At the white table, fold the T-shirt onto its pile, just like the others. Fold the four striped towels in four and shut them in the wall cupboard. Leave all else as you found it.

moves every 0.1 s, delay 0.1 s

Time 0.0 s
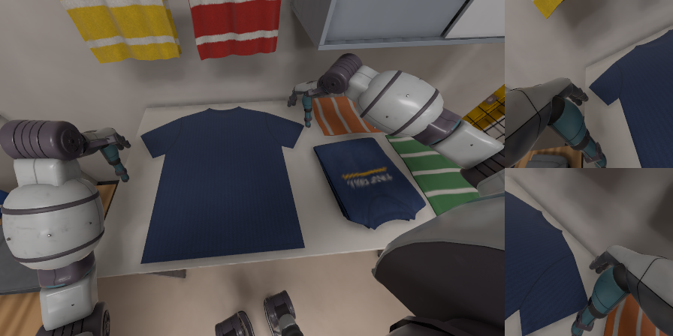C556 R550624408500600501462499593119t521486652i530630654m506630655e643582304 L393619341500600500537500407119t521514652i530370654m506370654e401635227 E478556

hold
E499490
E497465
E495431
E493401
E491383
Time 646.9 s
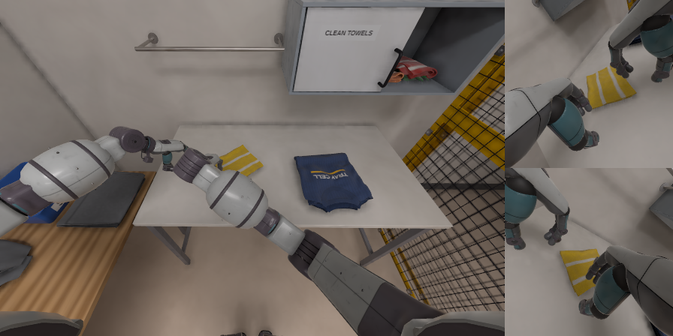C548 R458648375501600505521495598050t521523653i530593654m505593654e544638292 L419648393503600504436505423049t522477653i530407654m506406654e346586275 E500548

B509539455
B509538456
B508537457
B508536459
B508535460
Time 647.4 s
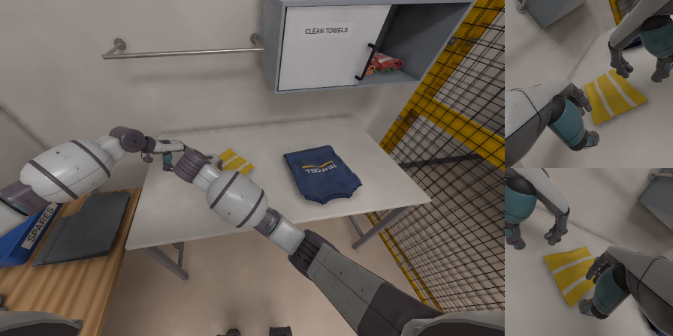C548 R458648375501600505521495598050t521523653i530593654m505593654e544637292 L419648393503600504436505423049t522477653i530407654m506406654e347586274 E500548

B508534461
B507533463
B506531465
B506529467
B506527469
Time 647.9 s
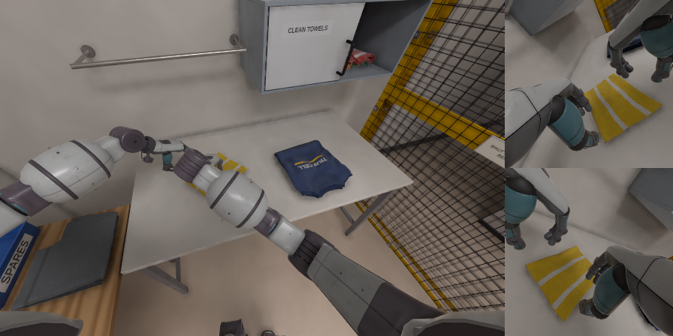C548 R458648375501600505521495598050t521523653i530593654m505593654e544637292 L419648393503600504436505423049t522477653i530407654m506406654e347586274 E500548

B506525471
B505523474
B504521477
B503518479
B503516482
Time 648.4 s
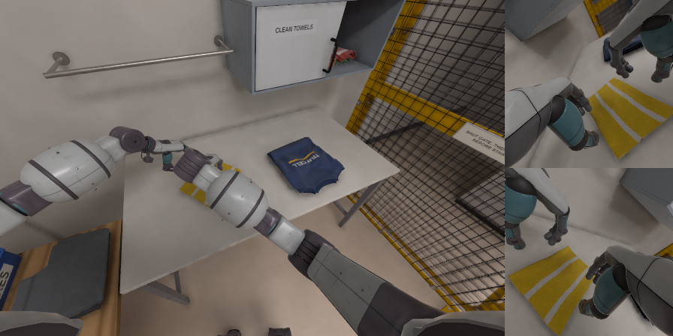C548 R458648375501600505521495598050t521523653i530593654m505593654e545637292 L419648393503600504436505423049t522477653i530407654m506406654e348586272 E500548

B503513485
B502511488
B502508490
B501506493
hold
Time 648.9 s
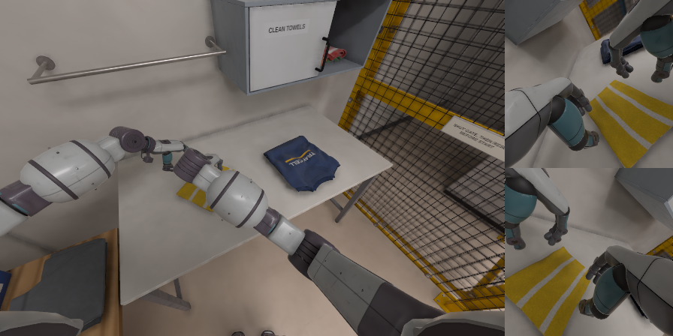C548 R458648375501600505521495598050t521523653i530593654m505593654e545637292 L419648393503600504436505423049t522477653i530407654m506406654e348586271 E500548

hold
hold
hold
hold
hold
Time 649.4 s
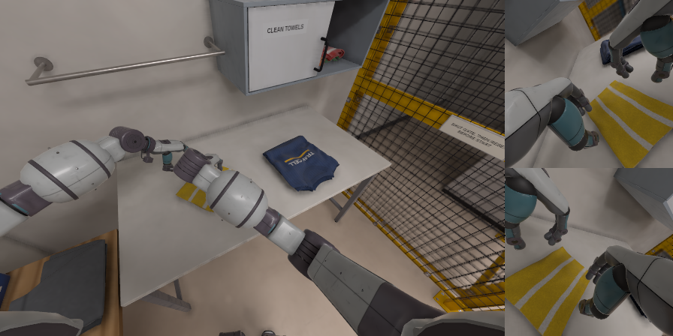C548 R458648375501600505521495598050t521523653i530593654m505593654e544637292 L419648393503600504436505423049t522477653i530407654m506406654e347586272 E500548

hold
hold
hold
R501503503 L502503503
R502507506 L505508506
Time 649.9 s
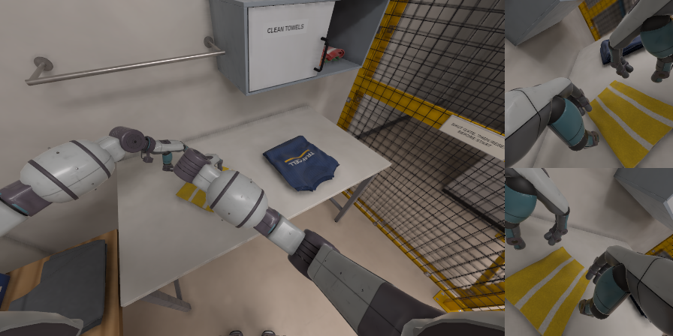C548 R458649375501600505521495598050t521523653i530593654m505593654e545637292 L419648394503600504436505423049t522477653i530407654m506406654e348586272 E500548

R505514511499500500500 L508515511
R506520515 L510519514499501501500
R506524516499500501500 L511524515
R506525514 L510525514499501501500
R505526511 L507526510
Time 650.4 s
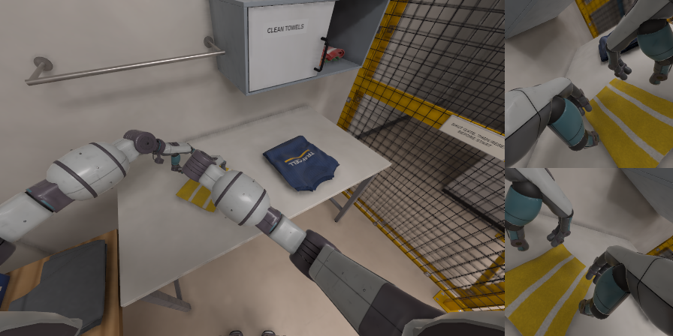C548 R461659382501600503521497598050t521523653i530593654m505593654e546638291 L424659400503600502435503424049t522477653i530407654m506406654e356593279 E500548

R504526508500500501500e506502498 L505526508500500501500
R503527505 L504527506500500501500
R502526504 L503526504
R501521503 L501520502
R501513501 L500513501
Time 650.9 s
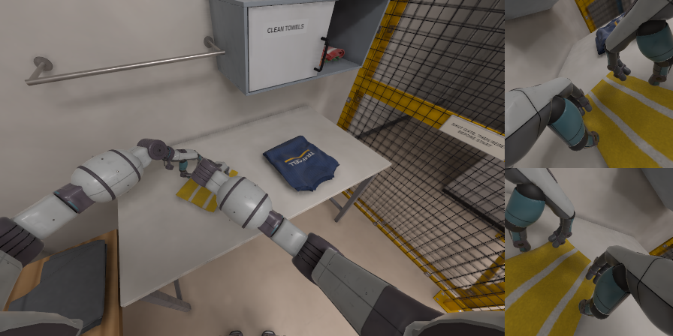C548 R462673385500600503521497598050t521523653i530593654m505593654e548639289 L426673403502600502435502424049t522477653i530407654m506406654e361599282 E500548

R500505500 L500506500
hold
L500500500
hold
hold
hold
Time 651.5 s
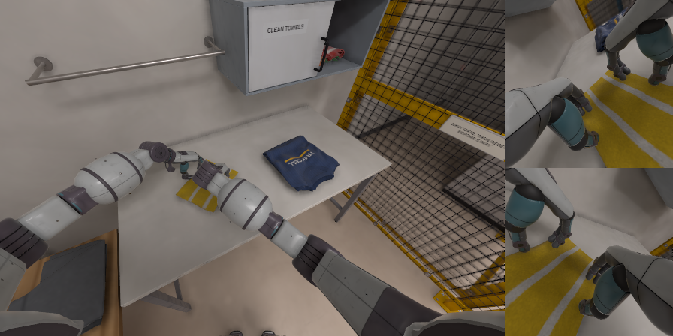C548 R462674385500600503521497598050t521523653i530593654m505593654e548640289 L426674403502600502435502424049t522477653i530407654m506406654e362600282 E500548

hold
L501499501
hold
L500500500
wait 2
R500502500500499500500 L500502500
